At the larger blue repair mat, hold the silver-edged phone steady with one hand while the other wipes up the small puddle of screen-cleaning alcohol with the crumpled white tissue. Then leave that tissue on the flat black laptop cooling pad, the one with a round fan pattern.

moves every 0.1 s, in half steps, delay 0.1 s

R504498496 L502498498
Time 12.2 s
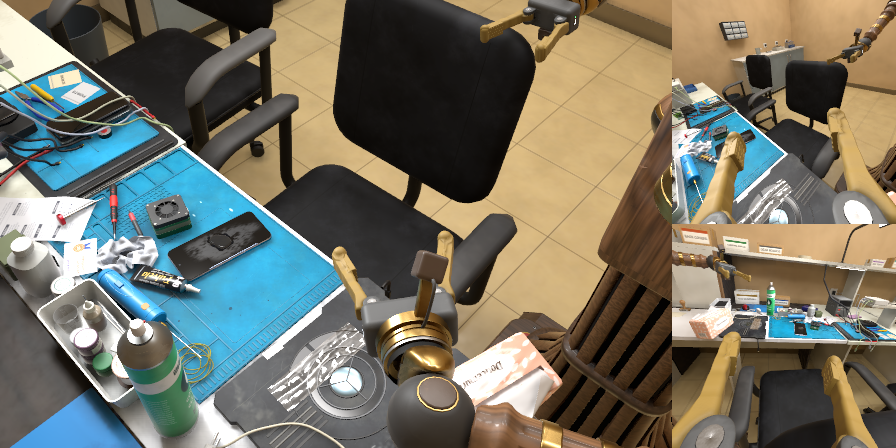C548 R575637471424514436438517577100e673576515 L518628354493520598599486509100e597615278

R501494484502504502500 L496500502498496498500
R502484462504510506500 L487504511496488494500
R502474434507518510500e499524510 L477506523493478490500
R502464410509524511500e490520507 L470508530493470486500
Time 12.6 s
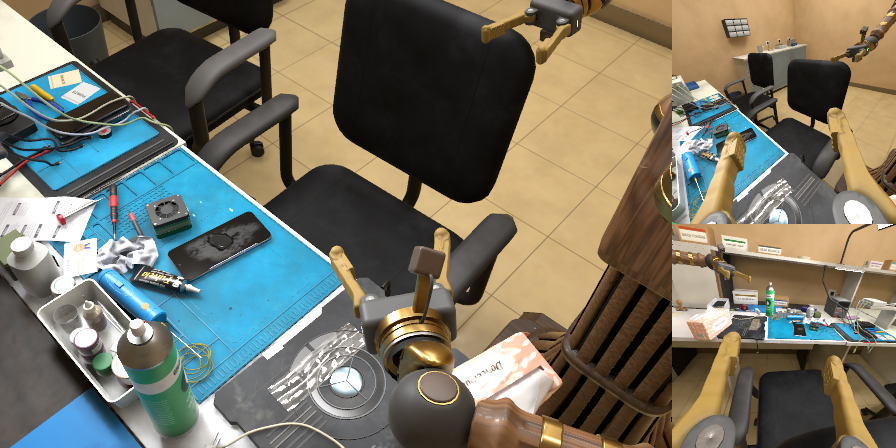C548 R575635467421513440441514580100e674577516 L516629356489522597598484515100e597614278

R499464390509528513500e449498485 L464510536491466483500
R486470377511528513500 L458514539489460481500
R466488376513528511500 L453514543487458479497
R444508381513526509500 L453516543487456479500
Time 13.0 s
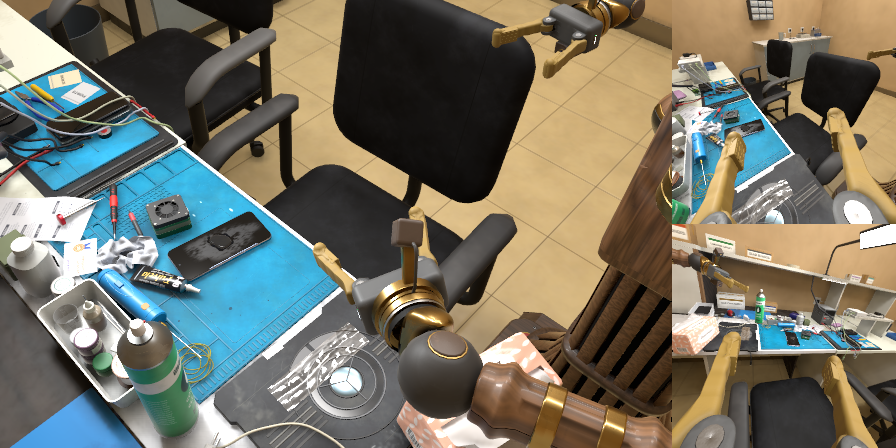C548 R572630449413510452453506588100e663572511 L510631363473530591591476535100e596607278

R425526394510520507497 L453514545487456479496
R412540403506514506500 L453514543487456479500
R402548412504510504500 L455514543487456479500
R399550422 L456514541489458479500
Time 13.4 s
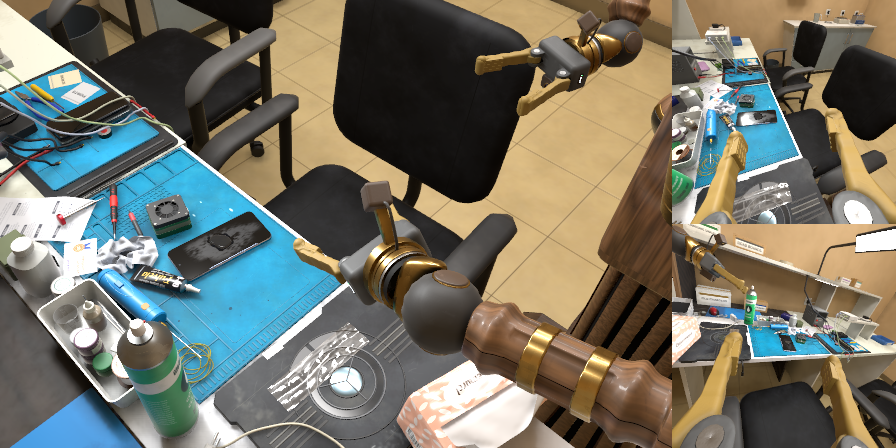C548 R559635433408509461461500592097e639574496 L501633370456541580576470557096e589593281

R399552430 L460512541489460481500
R404552438 L460512539489460483500
R406552444498502500497 L462512540489462483497
R411550448 L460514541489460481500
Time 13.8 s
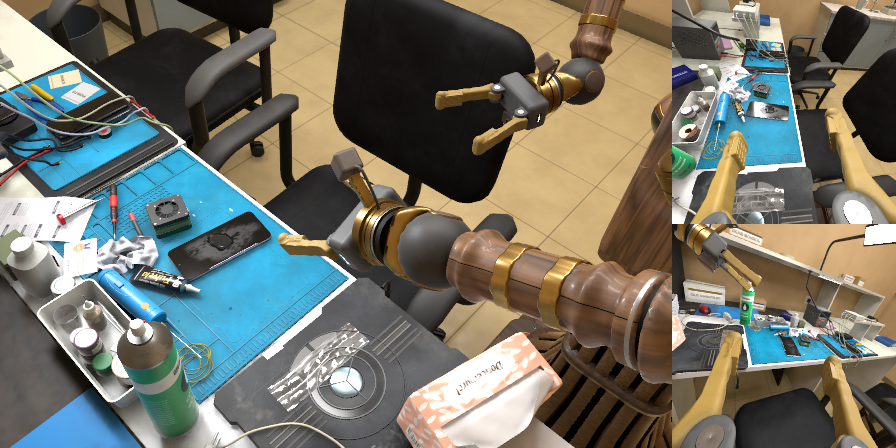C548 R543644423408509462462499593096e625584485 L494635376445552565557467575093e578571292

R417546453e456586467 L463516542489462481500e398388655
R442532468e473572484 L474514532491472487500e417430621
R467518484 L487510519e439472574
Le458500535
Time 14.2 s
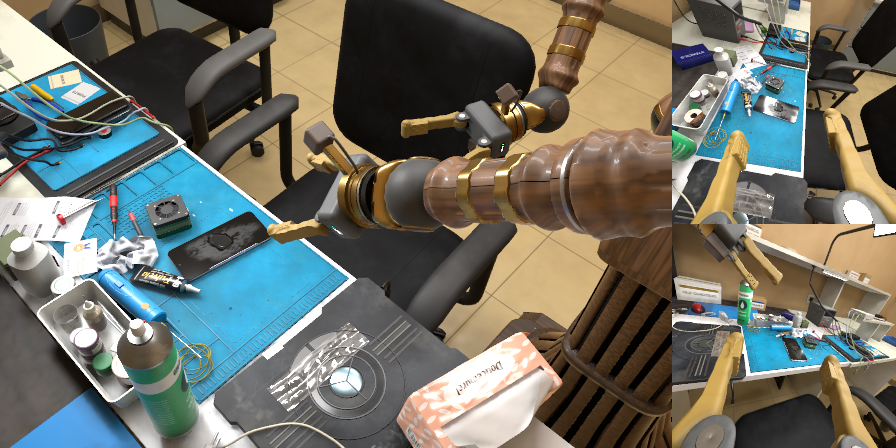C548 R533650417408508463463500593094e619593479 L489637383440560553541466585093e568557309

hold
Le471514510
Le472516508
Le472518504
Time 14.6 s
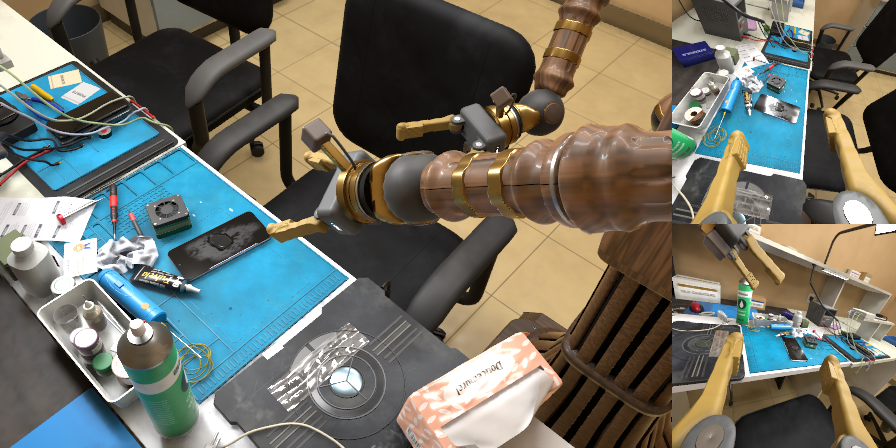C548 R532650417408509463463500593094e619594479 L489638383439560552540466585093e568559307

Le472518504
Le470520504
Le470520504
Le470522504
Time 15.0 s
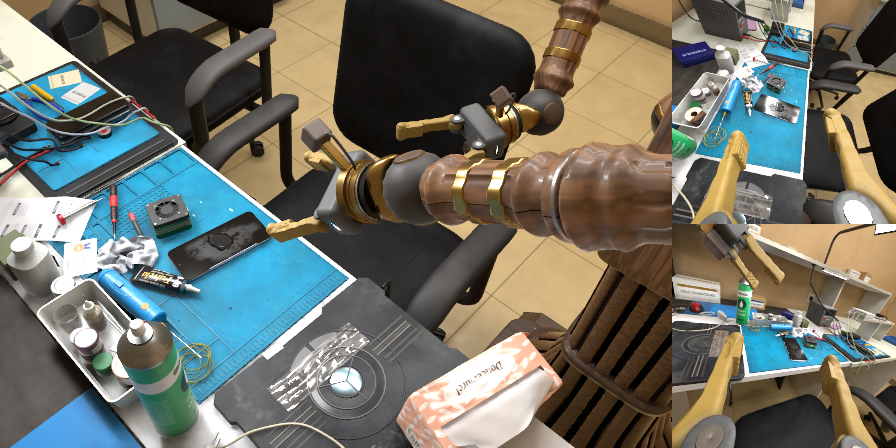C548 R532650417408509463463500593094e619594479 L489638383439560552540466585093e568562304

Le470526502
Le470530500
Le470534496
Le470540494
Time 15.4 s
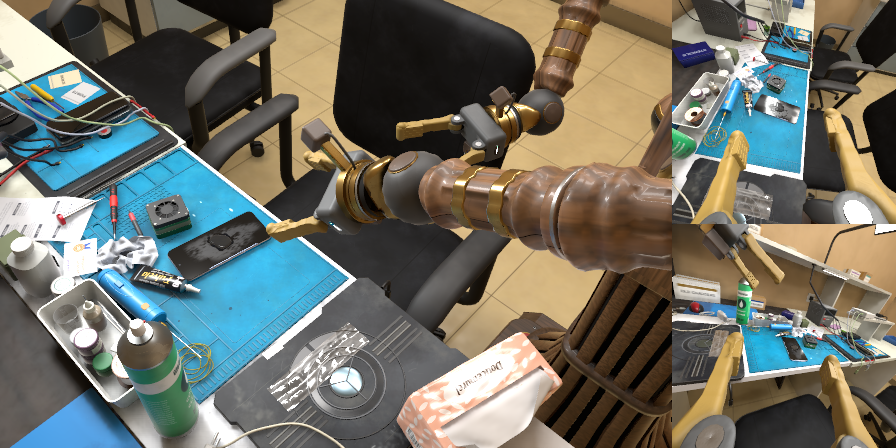C548 R532650417408509463463500593094e619594479 L489637383439560552540466585093e568566301

Le469546490
Le467554488
Le467562484
Le467570482
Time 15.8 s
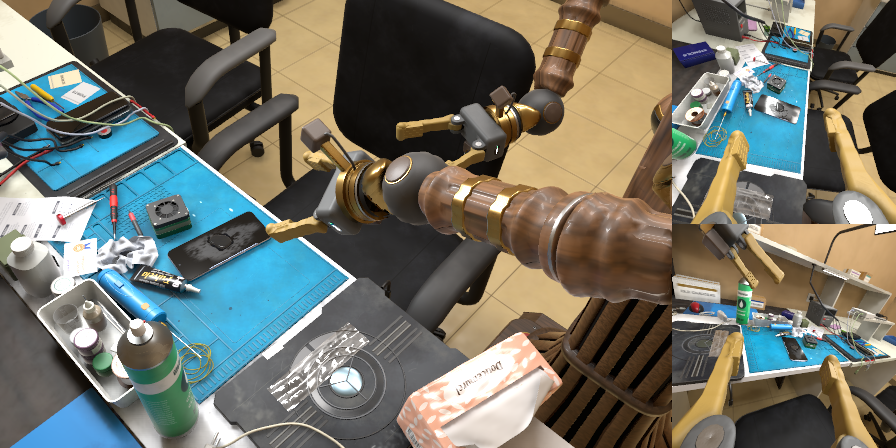C548 R532650417408509463463500593094e619594479 L489637382439560552540466585093e568572297

Le465576484
Le465584484
Le463590486
Le463588490
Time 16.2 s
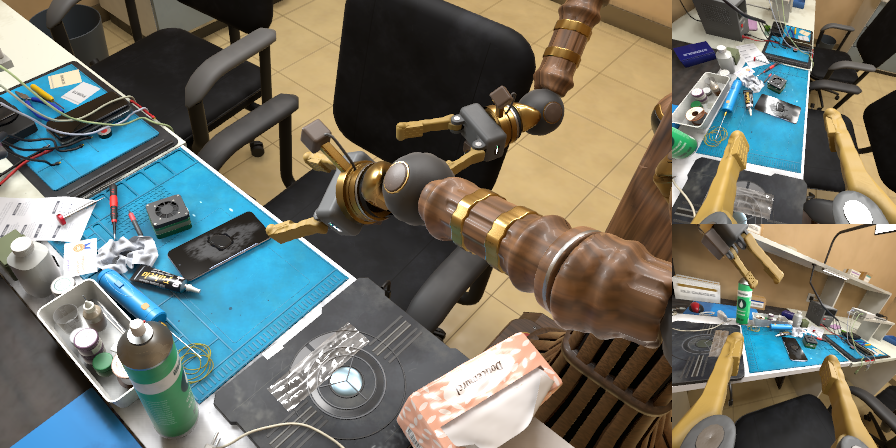C548 R532650417408509463463500593094e619594479 L489637382439560552540466585093e568582292

Le462586496
L504500500500500500500e462582500
L502498500e462580502
Le462574506
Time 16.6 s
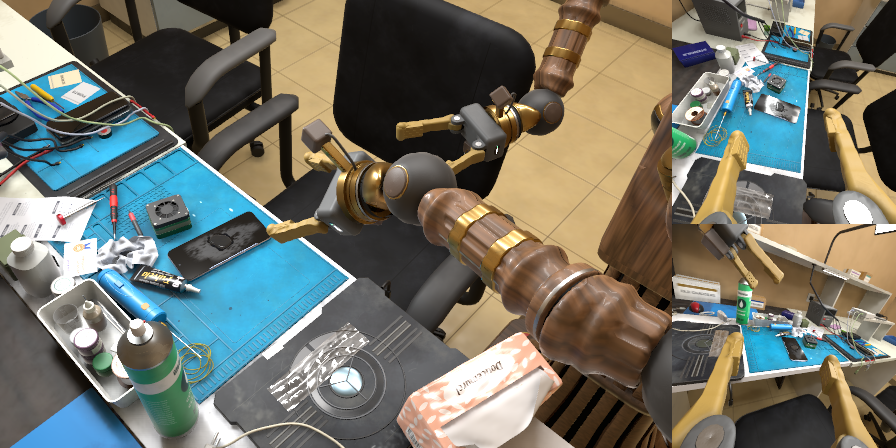C548 R532650417408509463463500593094e619594479 L489638382439560552540466585093e568592289

Le464572506
Le463566512
R498500492e501524510 L498500502498496498500e453560521
R479512483e494552506 L485506515496484492500
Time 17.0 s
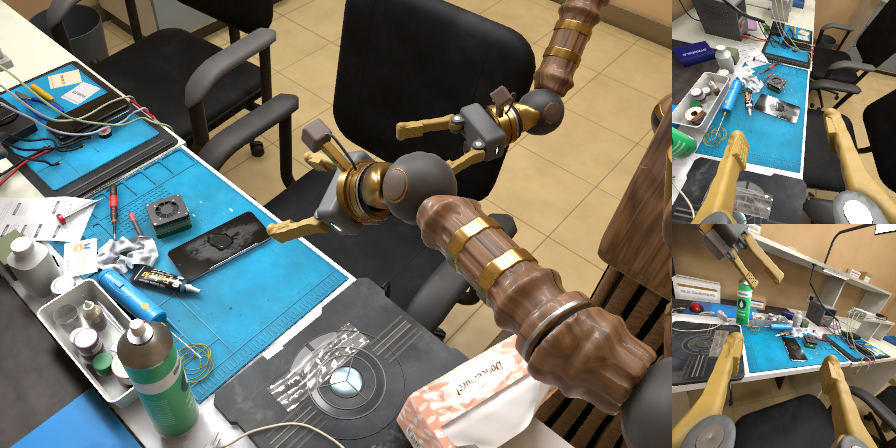C548 R532650417408509463463500593094e619594479 L489637383439560552540466585093e567601288

R460522472e488574497 L472510528491472487500
R450526469e485582489 L460512539489462481500
R452526471e487586489 L456512541487458479497
R460520474e491572489 L459512543487456479500
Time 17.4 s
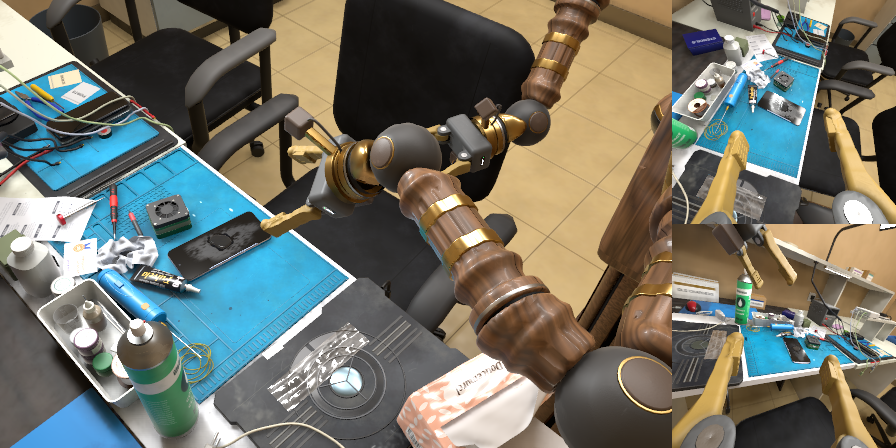C548 R525654413408509463463500593094e617603477 L483640388437568538521468592091e554606297

R471516482e496560492 L459512543487456479500
R483510487e500544498 L459514543487456479500
L459512543487456479500
L461512543487456479500
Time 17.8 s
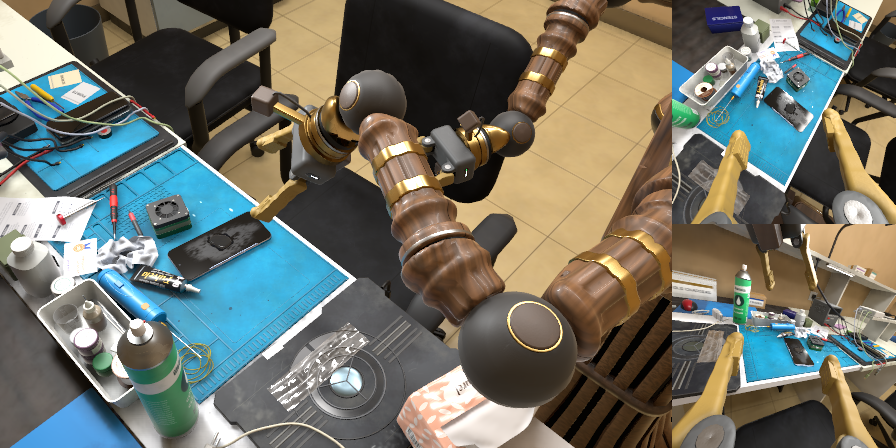C548 R520657411408509463463500593094e616610476 L476642395440578518495474597090e539609313

L461512545485456479497
L463512542485456481500
L465512542487458481500
L466510540489460483500
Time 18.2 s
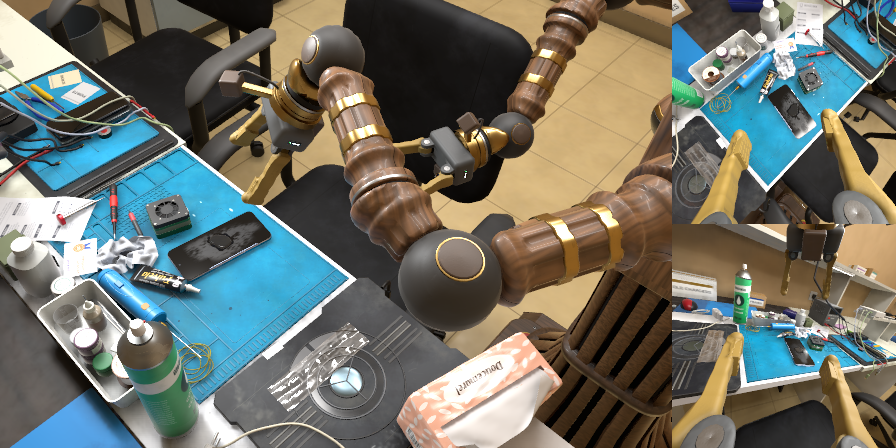C548 R520657411407509463463500593094e616610476 L470644402448585498470484594087e530611333

L470510536489464483500
L474510532489468485500
L478508527491472487500
L481506523493476488500
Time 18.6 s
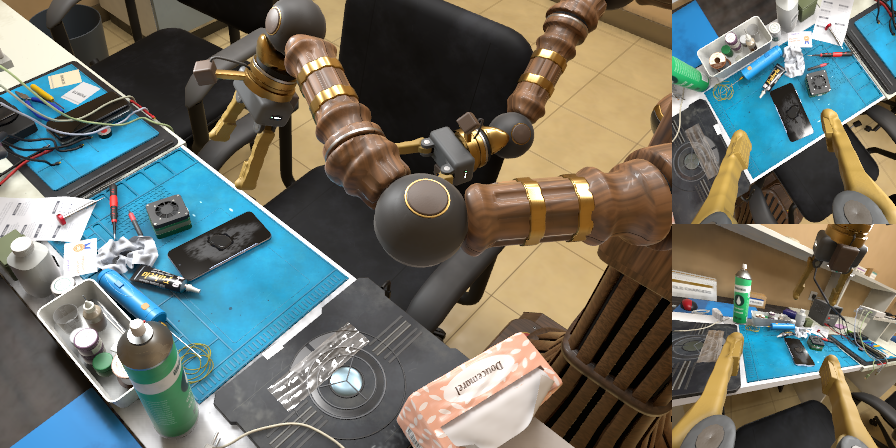C548 R520657411407509463463500593094e616610476 L464646408458589483451493587087e526610350

L485506519493478490500
L489504517494482492500
L495502512496486494500
L499500508498492496500
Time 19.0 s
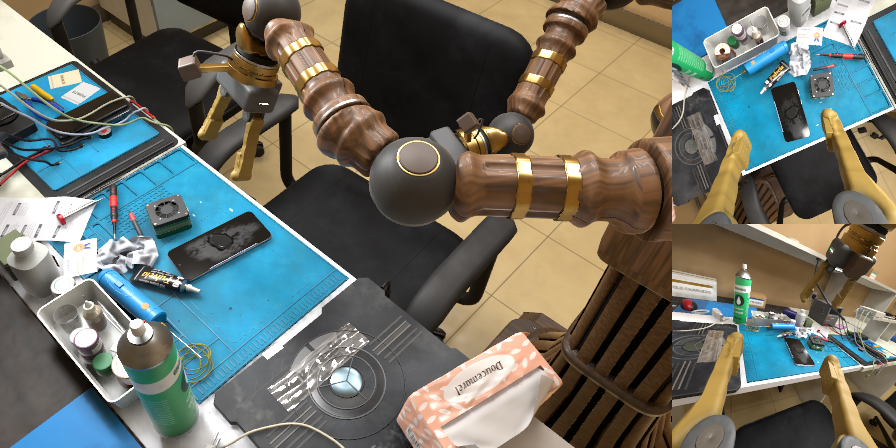C548 R520657411407509463463500593094e616610476 L462647412465590476442499581087e526609361

hold
L504500498
hold
hold
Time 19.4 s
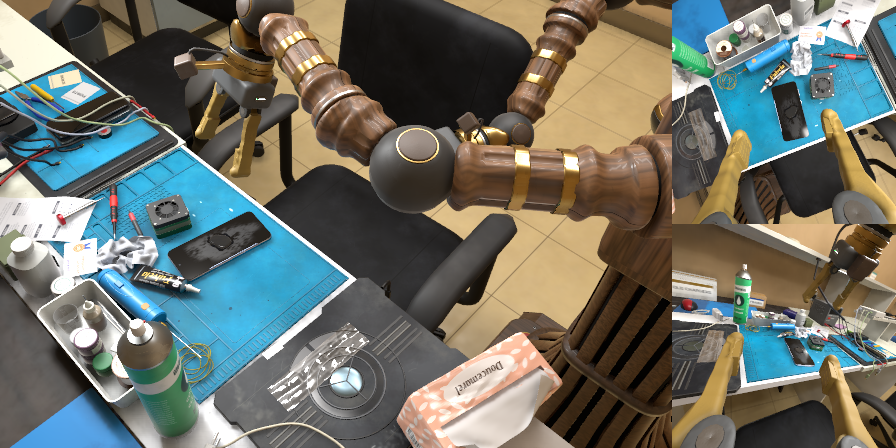C548 R520657411408509463463500593094e616610476 L461647412466591475441500580087e526608363

hold
hold
R504494496
R506494496 L506498496
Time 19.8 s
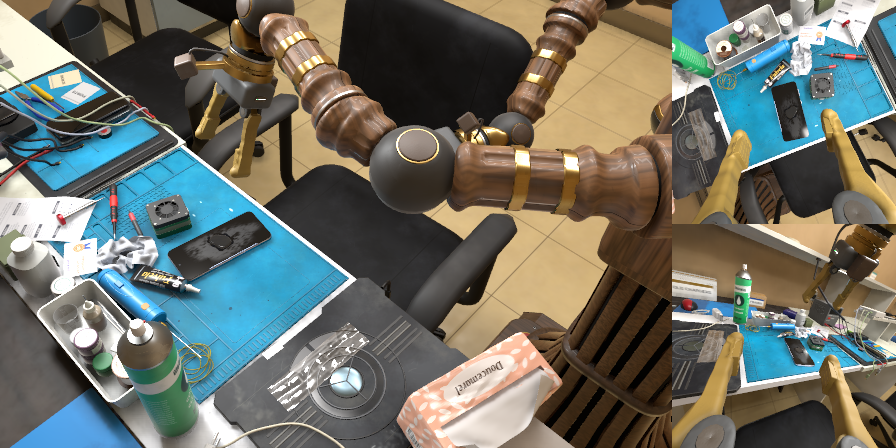C548 R520657411408509463463500593094e616610476 L461647412466591475441500580087e526609363

hold
hold
hold
hold
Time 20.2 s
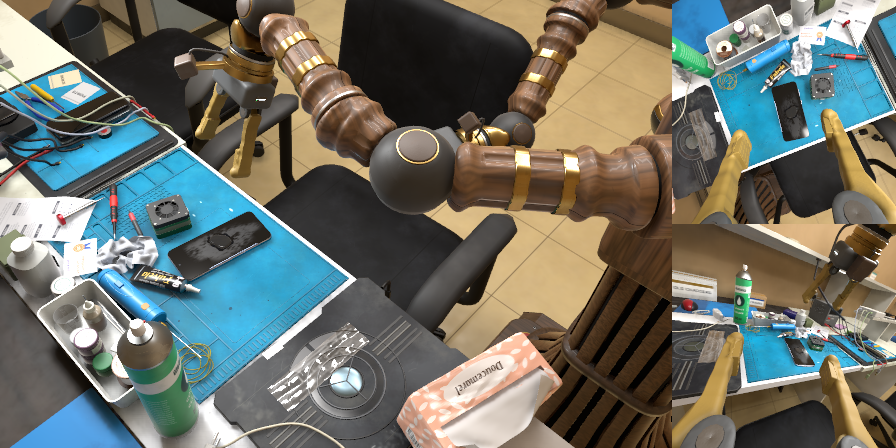C548 R521657411407509463463500593094e616609476 L461647412466591475441500580087e526609363

Re502512504 Le504486538
Le504468536
L506498498e504454536
R504496496 Le506452536
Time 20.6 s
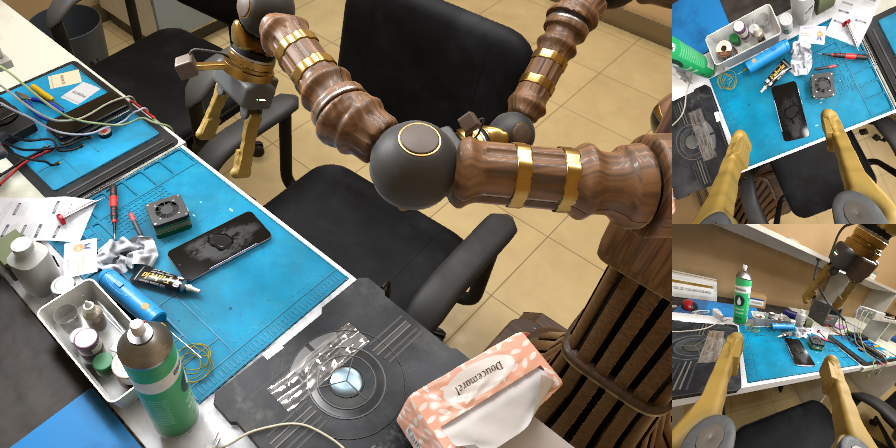C548 R521657411408509463463500593094e616609476 L461647412466591474441501581087e526604362

Le508452538
Le509450546
Le511452549
L506496494e511454551
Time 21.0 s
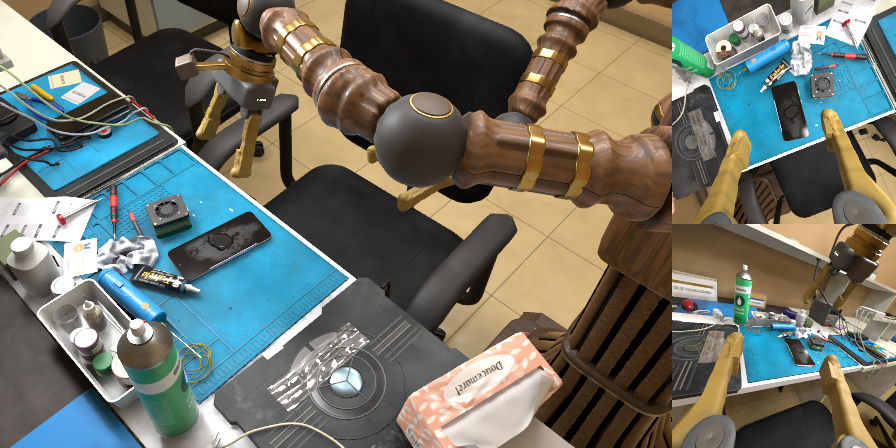C548 R521657411408509463463500593094e616609476 L461647412466591475441500581087e527595362

Le513458553
Le514462557
Le516462565
Le518466567
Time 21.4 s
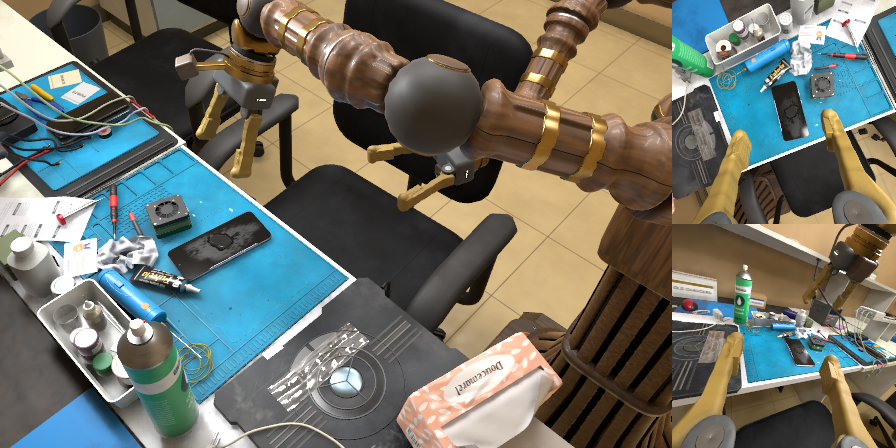C548 R521657411408509463463500593094e616609476 L462647412466591475441500581087e530586364

Le519470573
Le521474575
Le521480579
Le521486581
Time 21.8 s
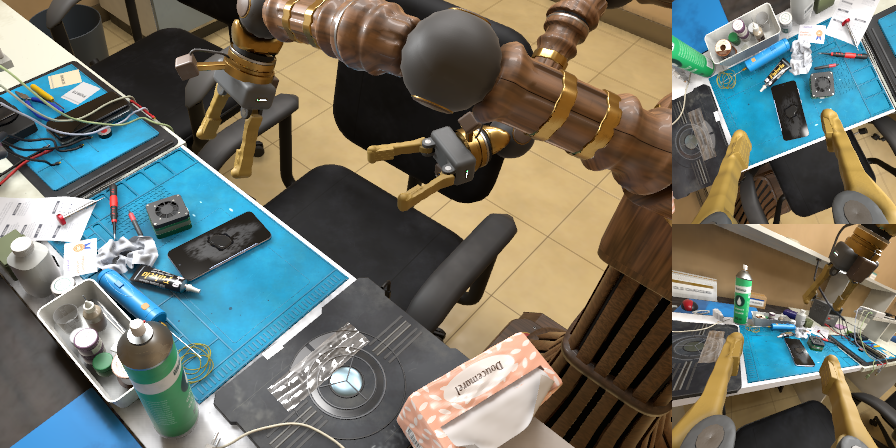C548 R521657411408509463463500593094e616609476 L462647412466591475441500581087e534577370

Le521494581
Le521500581
Le519508583
Le519514581
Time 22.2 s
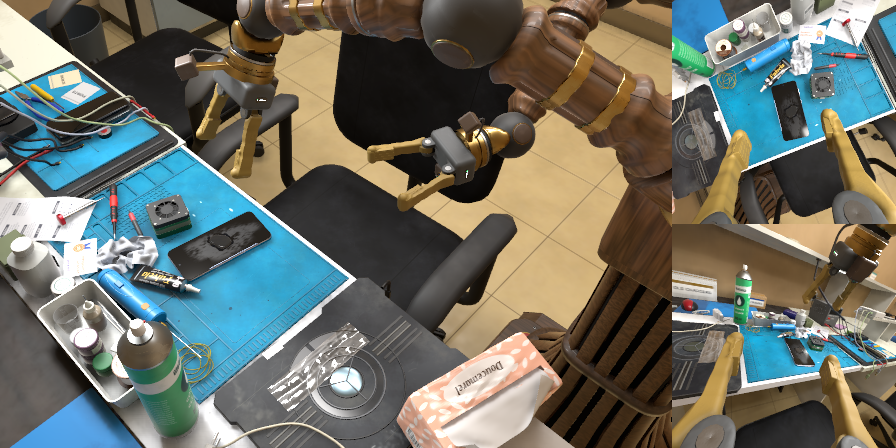C548 R521657411408509463463500593094e616609476 L462647412466591475441500580087e539570378

Le517522581
hold
hold
hold
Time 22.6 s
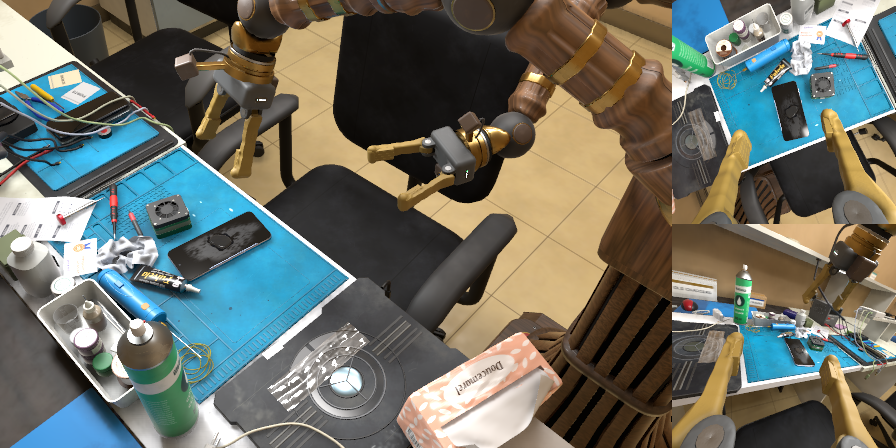C548 R521657411408509463463500593094e616609476 L462647412466591475441500581087e543568385

hold
hold
hold
Re507532514
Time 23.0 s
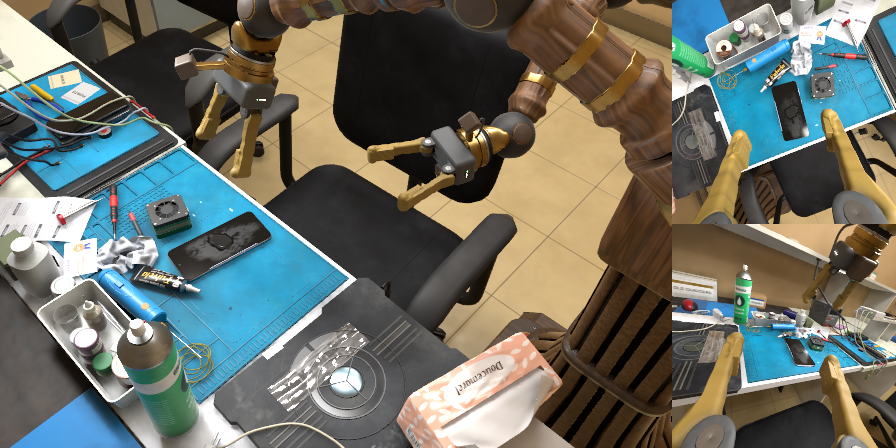C548 R521657411408509463463500593094e616609476 L461647412466591475441500580087e543568385

Re516564527
Re526594538
Re535610540
Re536614530
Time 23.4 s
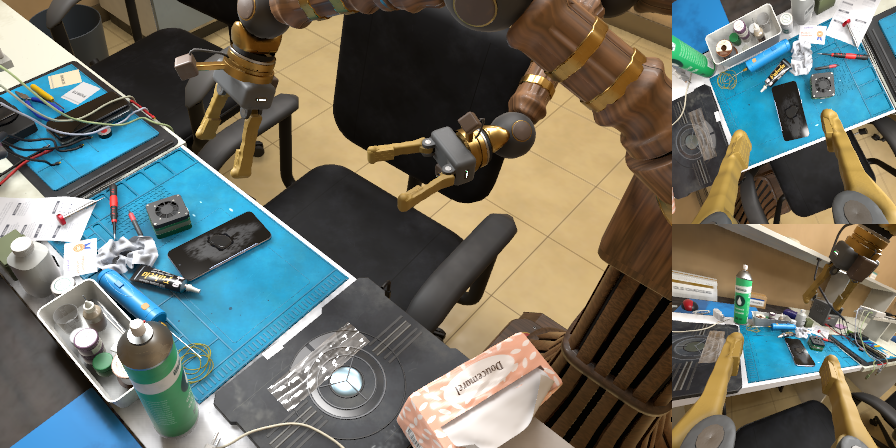C548 R521657410408509463463500593094e618619480 L462647412466591475441500580087e543568385

Re539616520
Re539612508
Re540608499
Re537600490
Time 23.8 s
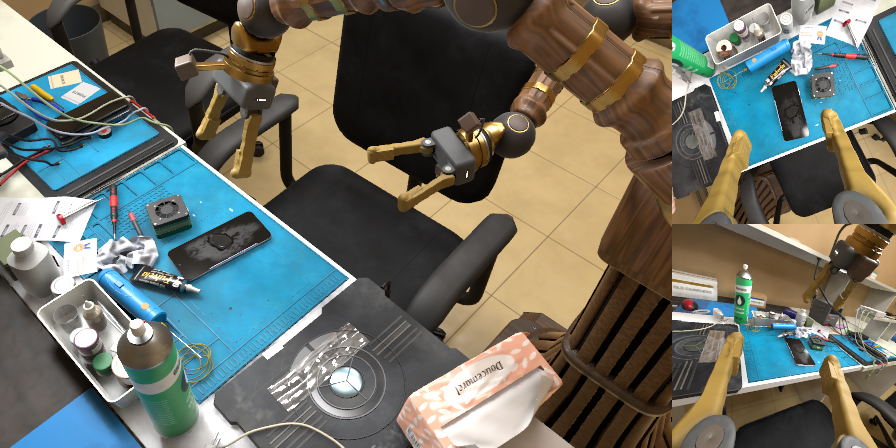C548 R521657410408509463463500593094e624635482 L462647412466591475441500580087e543568385

R502498500e535592484
Re525566482
hold
hold
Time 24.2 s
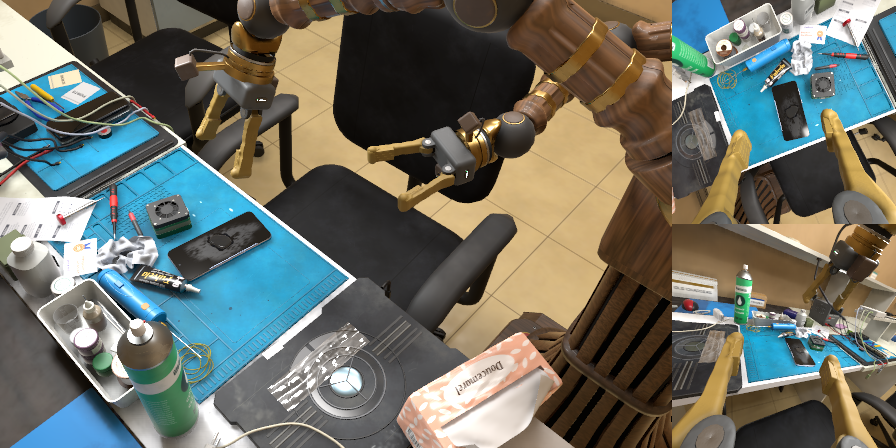C548 R521657410408509463463500593094e628646480 L462647412466591475441500580087e543568385

hold
hold
hold
L504500498
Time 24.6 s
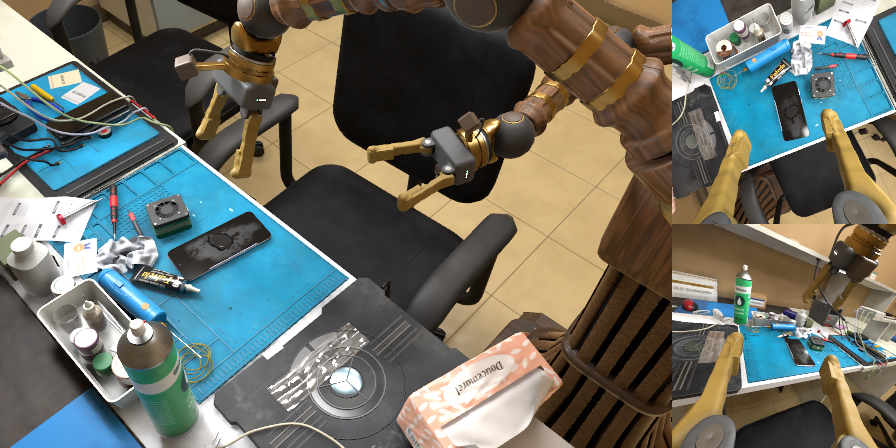C548 R521657411408508463463500593094e628646480 L462647412466591475441500580087e543568385

R502508498e500512498 L504508498e488552527
R502522498e500526498 L504522498e488566527
R502540498e500544498 L506538496e488582525
R504554498e502558498 L506554496e485596521
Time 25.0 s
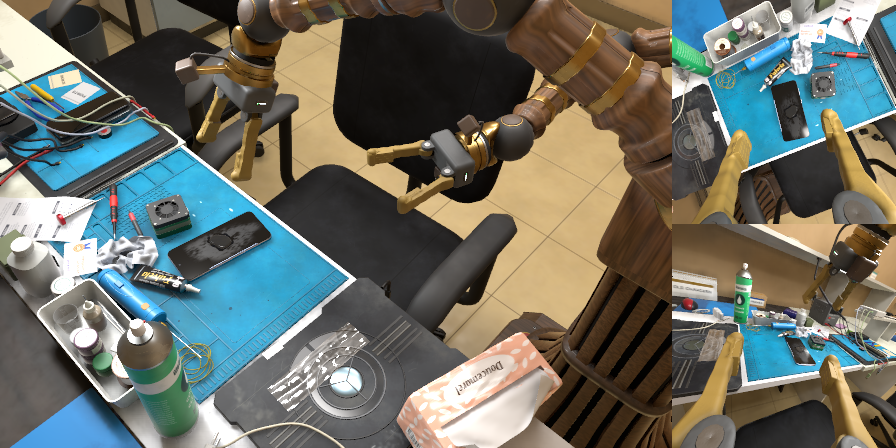C548 R521660411408508463463500593094e628650480 L461650412466591475441500580087e543571386

R504566498e504568496 L506566496e483604521
R502568498e504570494 L504568496e481606521
R502564500e502564496 L504564498e483604521
R502558498e500560496 L504558496e483600519
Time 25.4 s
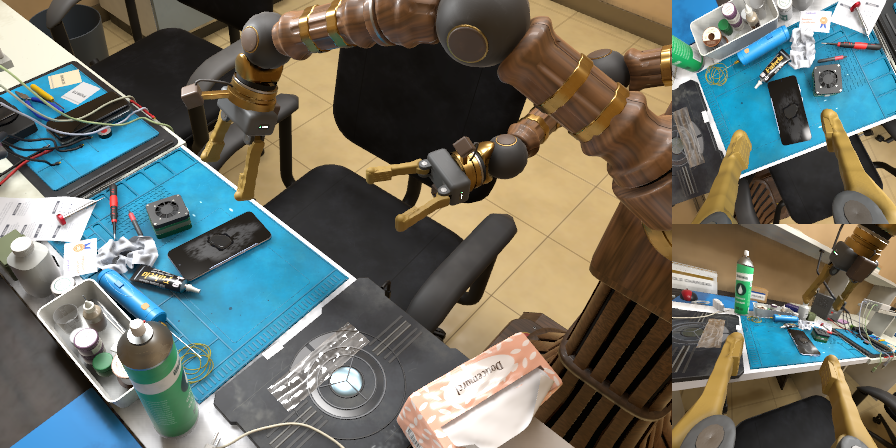C548 R521670411408508463463500593094e629660480 L461661412466591475441500580087e543581387

R502554498e500558498 L506554496e485598519
R502556498e500560498 L506556496e485598519
R502556498e500560498 L506556498e485600519
R502556498e500560498 L504556498e485600519
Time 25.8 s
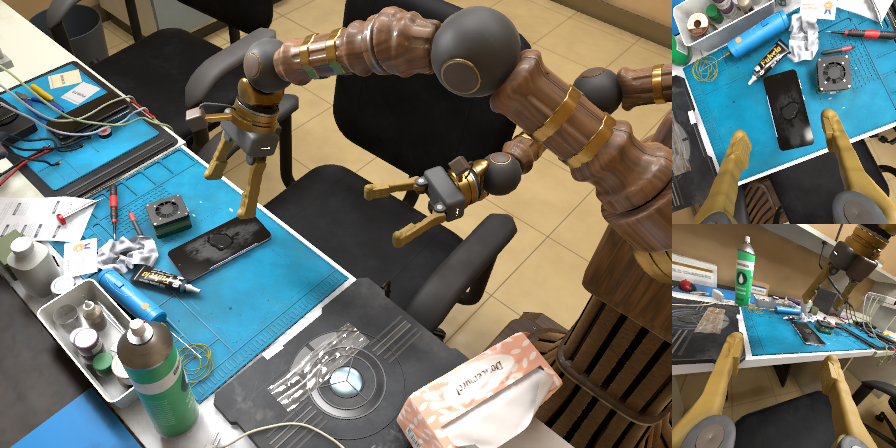C548 R521680410408508463463500593094e629670480 L461670412466591475441500580087e543590387

R504556498e500560498 L504556498e485600519
R504554498e500558500 L504556496e485598517
R502548498e498554502 L506550496e487594517
R502536500e496542502 L506536498e487584515
